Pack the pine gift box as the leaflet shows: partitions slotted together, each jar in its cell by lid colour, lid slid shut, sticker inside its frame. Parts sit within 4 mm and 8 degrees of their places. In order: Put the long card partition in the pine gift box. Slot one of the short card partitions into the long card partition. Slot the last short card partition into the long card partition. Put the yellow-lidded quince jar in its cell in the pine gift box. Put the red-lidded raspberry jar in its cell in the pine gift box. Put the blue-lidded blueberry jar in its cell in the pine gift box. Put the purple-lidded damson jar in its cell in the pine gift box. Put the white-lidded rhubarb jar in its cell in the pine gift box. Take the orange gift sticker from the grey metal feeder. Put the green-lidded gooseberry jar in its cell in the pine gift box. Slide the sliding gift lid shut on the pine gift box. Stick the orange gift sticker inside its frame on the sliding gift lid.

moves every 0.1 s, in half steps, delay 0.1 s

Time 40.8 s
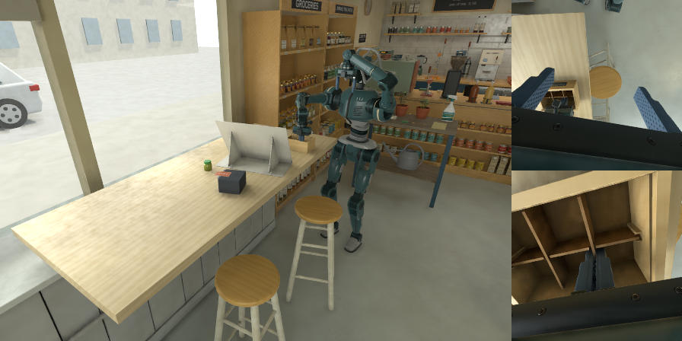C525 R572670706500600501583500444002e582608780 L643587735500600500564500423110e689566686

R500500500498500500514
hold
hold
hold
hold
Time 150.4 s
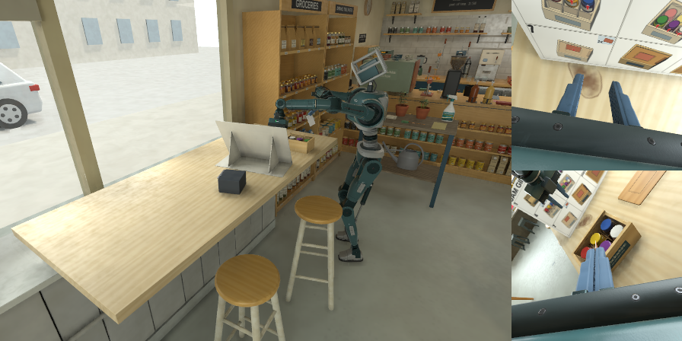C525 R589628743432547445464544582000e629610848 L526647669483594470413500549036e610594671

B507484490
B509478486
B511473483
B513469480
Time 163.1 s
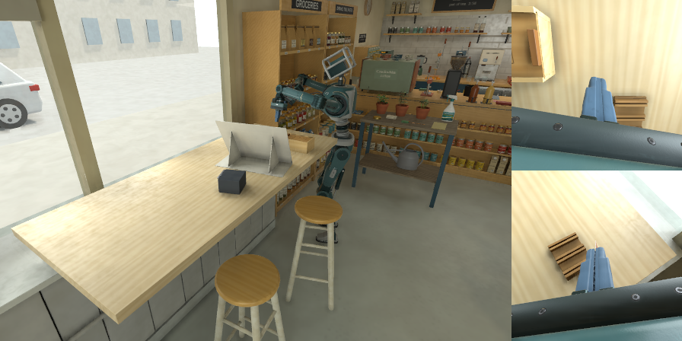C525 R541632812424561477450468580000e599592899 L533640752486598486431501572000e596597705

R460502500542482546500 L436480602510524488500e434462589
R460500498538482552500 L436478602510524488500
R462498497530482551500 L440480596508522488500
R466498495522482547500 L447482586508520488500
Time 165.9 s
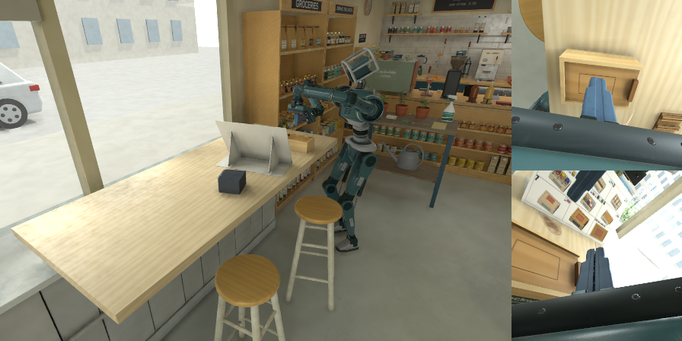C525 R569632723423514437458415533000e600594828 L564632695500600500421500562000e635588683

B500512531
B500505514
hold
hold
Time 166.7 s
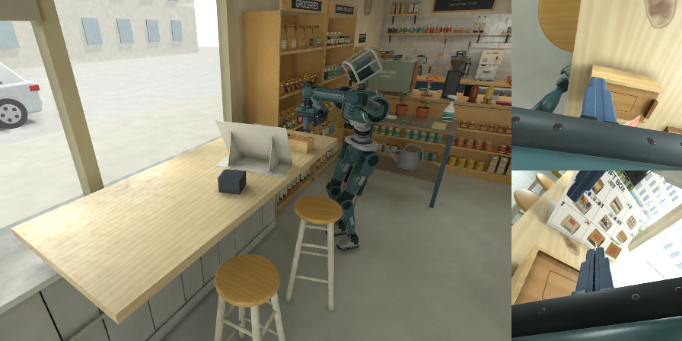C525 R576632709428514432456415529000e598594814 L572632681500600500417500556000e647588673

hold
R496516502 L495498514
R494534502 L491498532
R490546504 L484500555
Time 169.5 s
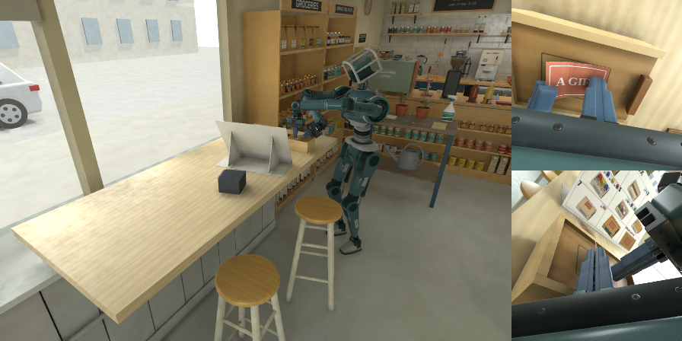C525 R576653710429514431456415529000e596608810 L563659718500600500416500554000e632598686

L500502500
L500506500
L500508500
L500508500
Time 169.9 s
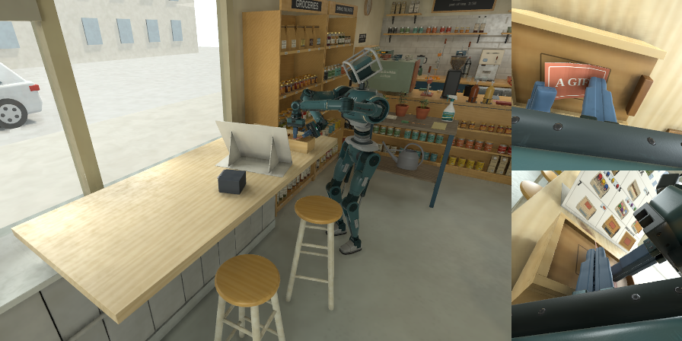C525 R576653710429514431456415529000e596608810 L563659718499600500416500554000e632598686

L500510500
hold
hold
L500494500
L500474498
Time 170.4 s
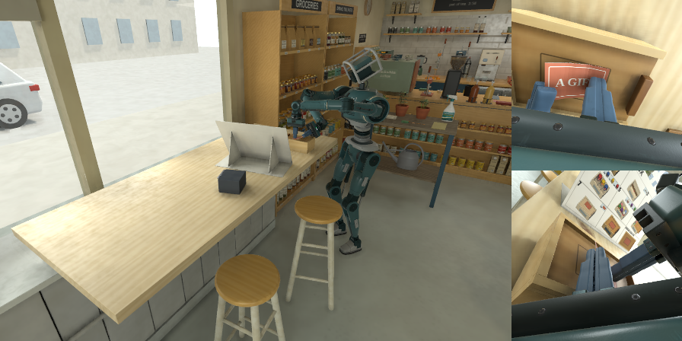C525 R576653710429514431456415529000e596608810 L563659718499600500416499554000e632598686

R496490502 L498450496
R494482504 L496440494
R494476504 L496444494
R496474504 L498458496
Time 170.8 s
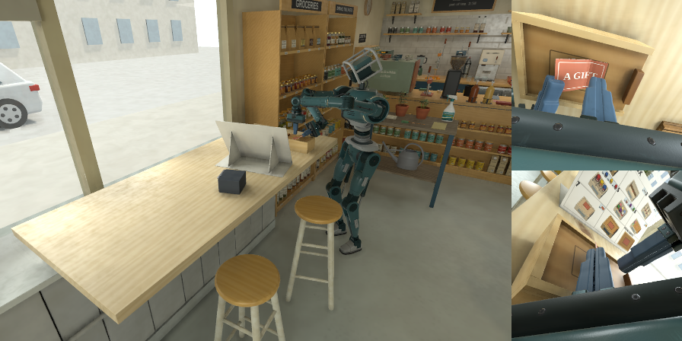C525 R575652710429514431456415529000e596607811 L563650717499600500416500554000e633594687

R498476502 L498476498
R498478502
R500486500
R500496500
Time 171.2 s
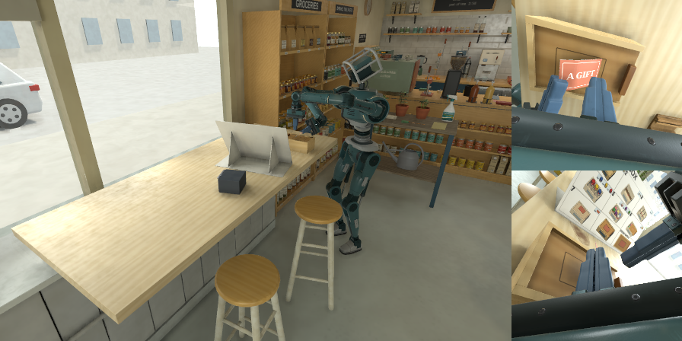C525 R575646710429514431456415529000e596603813 L562644716500600500416500554000e633592688

R500510498
R500522500
R502528498
R506528496
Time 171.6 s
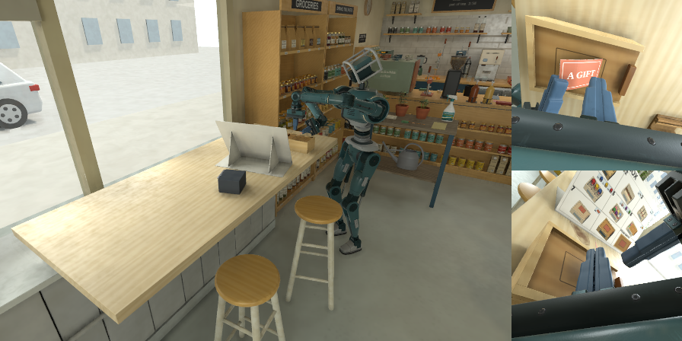C525 R575648710429514431456415529000e596605812 L562645716500600500416500554000e633592688

R508524496
R506518496
R504510496
hold
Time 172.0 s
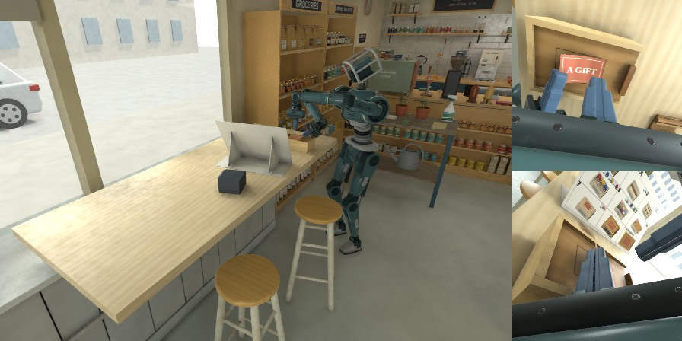C525 R576653710429514431456415529000e596608810 L562645716500600500416500554000e633592688

hold
hold
R496486504
R494472506
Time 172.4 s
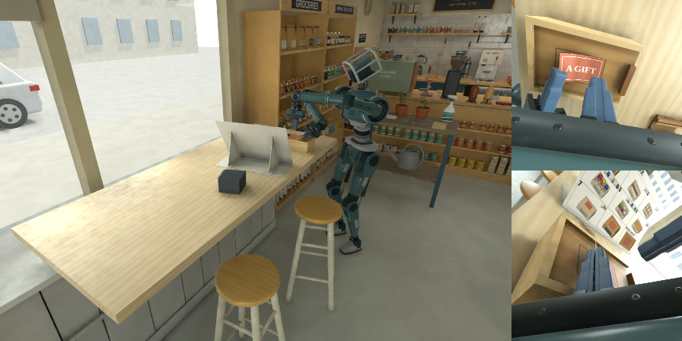C525 R576654709429514431456415529000e596609810 L562645716500600500416500554000e633592688

R498466506
R504468504
R502480504
hold
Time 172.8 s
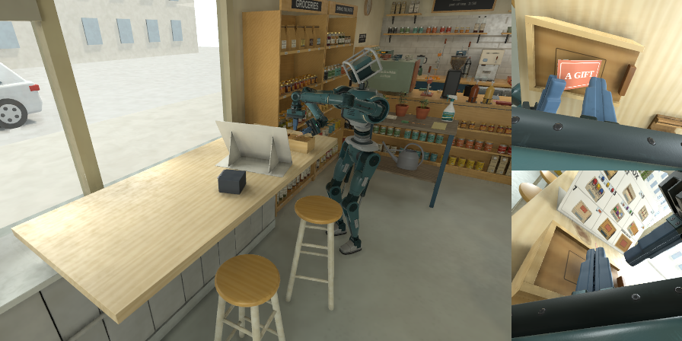C525 R576647710429514431455415529000e596604812 L562645716500600500416500554000e633592688

R500510500
R500522498
R504526496
R506524496
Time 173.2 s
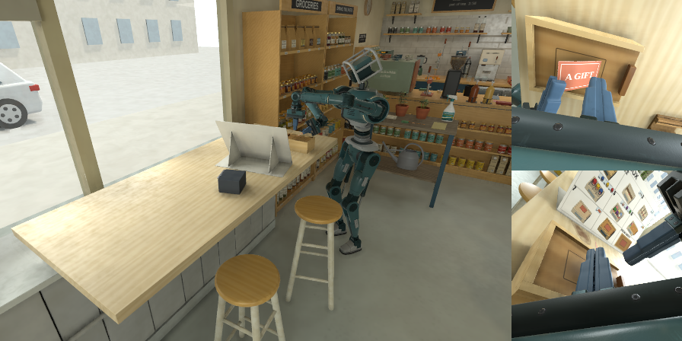C525 R576649711429514431455415529000e596605812 L562645716500600500416500554000e633592688

R506520496
R506516496
R504510498
hold
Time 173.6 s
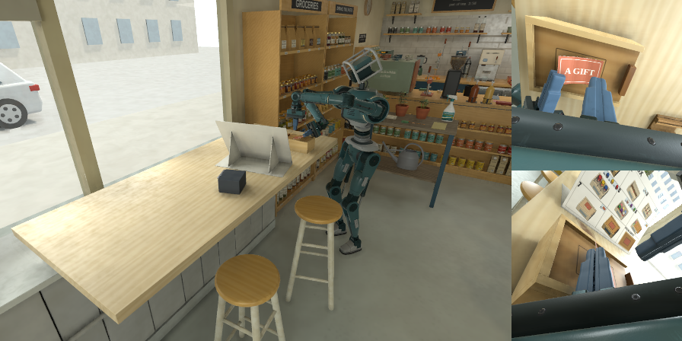C525 R577653710429514431456415529000e596608810 L562645716500600500416500554000e633592688

hold
hold
L502514502
R500500500 L504532504500502498500
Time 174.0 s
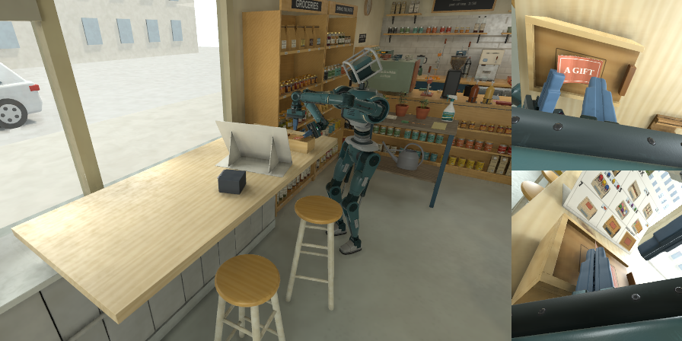C525 R577654710429514431456415529000e596609810 L562645716500600500416500554000e633592688

L504548506
L504554506
L502548504
L500536500
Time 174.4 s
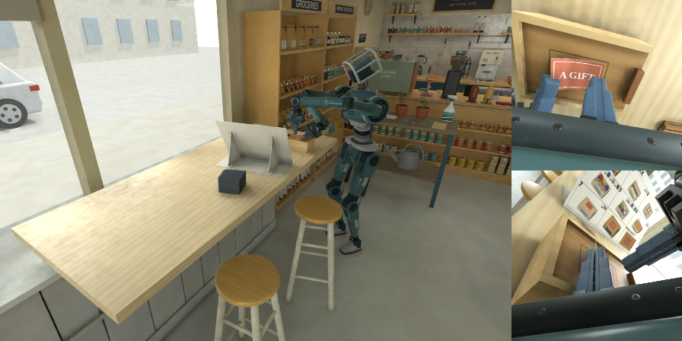C525 R577654710429514431456415529000e596609810 L563654717501600500416500555000e632596687

L500522500
hold
hold
hold
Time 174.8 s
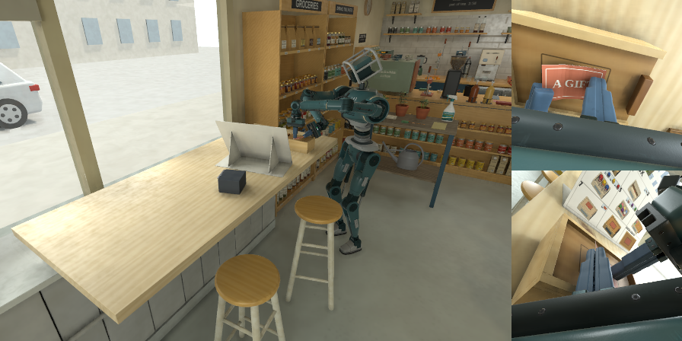C525 R577654710429514431456415529000e596609810 L563659718500600500416500555000e632598686

L500500500
L500504500
L500508500
L500508500
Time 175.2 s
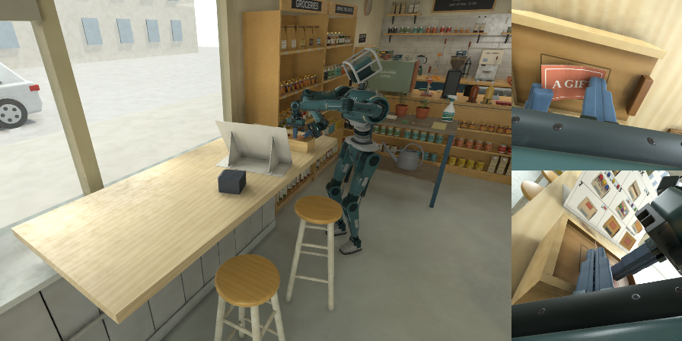C525 R577654710429514431456415529000e596609810 L563659718500600500416500555000e632598686

L500510500
L500512500
hold
hold
R500500500500500500514
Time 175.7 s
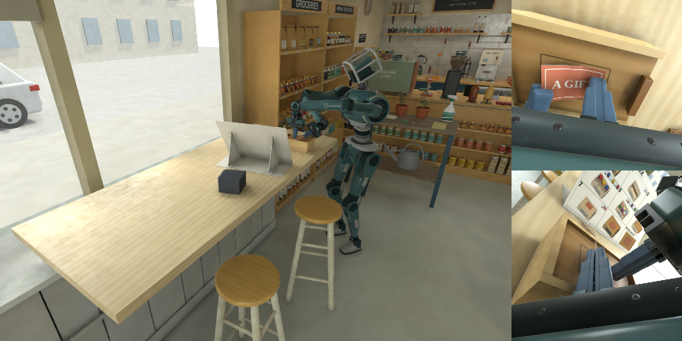C525 R577654710429514431456415529000e596609810 L563659718500600500416500555000e632598686

R500500500500500500513
L500510500
hold
hold
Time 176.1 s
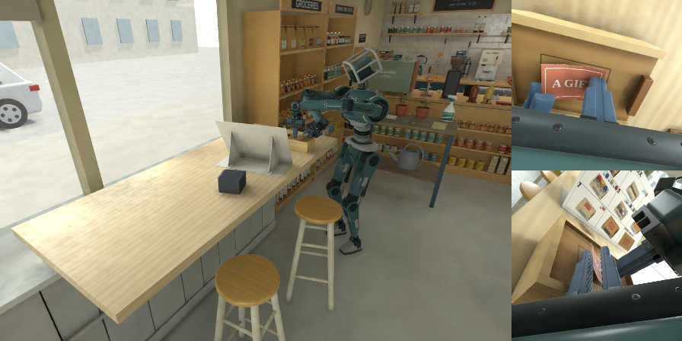C525 R577653710429513431456415529012e596608810 L563660718500600500416500555000e632599686

hold
R512504490
R523500483500500496500
R531498475498500492500
R533496471494502488487
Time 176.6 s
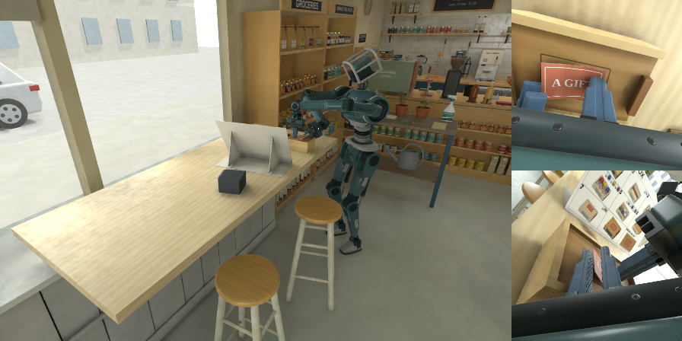C525 R580653708429514431455416529013e596608808 L563660718500600500416500555000e632599686

R539496466489502480500
R548496460483500475500
R544504462483500477500
R535518467485500481500
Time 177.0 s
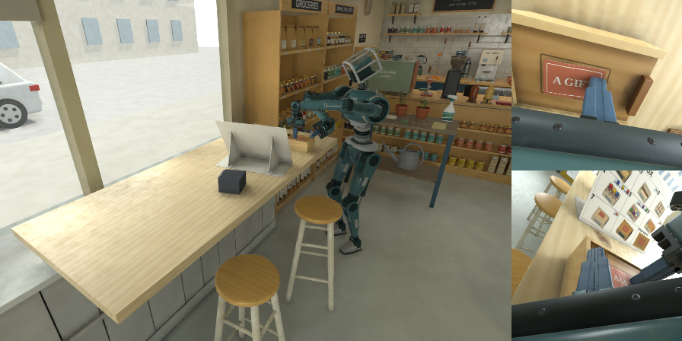C525 R589652701431519430444425535000e599611803 L563659718500600500416500555000e632599686

R517532483490500490500
R504540496
R494534502
R488524506
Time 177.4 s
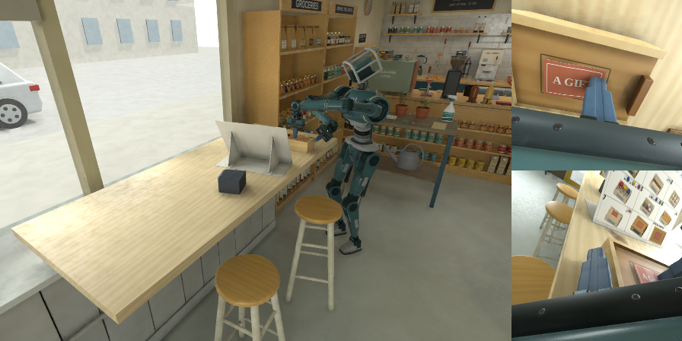C525 R594658697432520429438433541000e600618799 L563659718500600500416500555000e632599686

R484510511
R484504511
R488502506
hold
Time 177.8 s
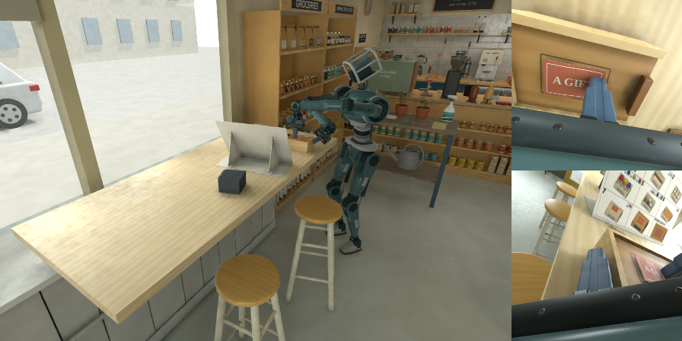C525 R591661699433520429438433541000e599620801 L563659718500600500416500555000e632599686

hold
hold
L506508496
L514508491
R500500500 L523508485
